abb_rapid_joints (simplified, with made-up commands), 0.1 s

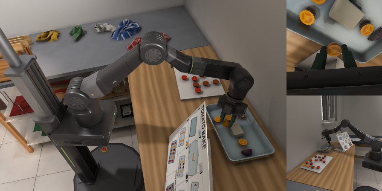R joints -4 66 40 -11 84 -47, 740 -61 96, -15 -20 -97, 80 -59 0, 32. Torso joints 531. Base. Camera 540 -705 938, -17 69 -71, 99 11 -13
MoveAbsJ [-3.9,66.4,39.8,-11.2,83.7,-47.4], v10, fine, tool0;
g_MoveTo 31.6;
Set_torso [531.0];
Set_base [0.0,0.0,0.0];

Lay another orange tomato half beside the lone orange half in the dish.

MoveAbsJ [-0.2,70.4,34.0,-11.3,85.6,-46.9], v300, fine, tool0;
g_MoveTo 29.5;
Set_base [0.0,-0.1,0.0];
